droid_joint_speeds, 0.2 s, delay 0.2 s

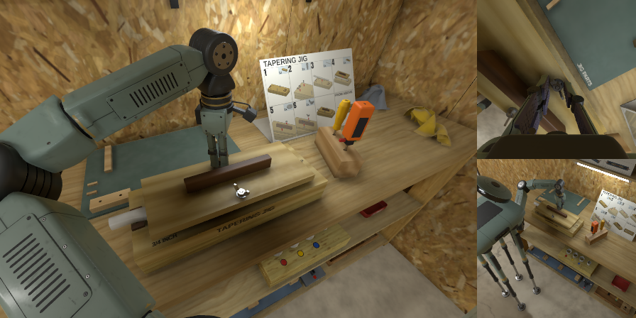R joints -35 107 68 108 66 104 44, 621 -165 132, 0 0 -100, 83 -55 0, 26. Torso joints 618. Base. Camera 233 -35 476, 68 -32 -66, -42 -91 0

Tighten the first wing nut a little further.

[0.00, 0.00, 0.00, 0.00, 0.00, 0.00, 0.00, 0.62, 0.000, 0.000, 0.000, 0.00]
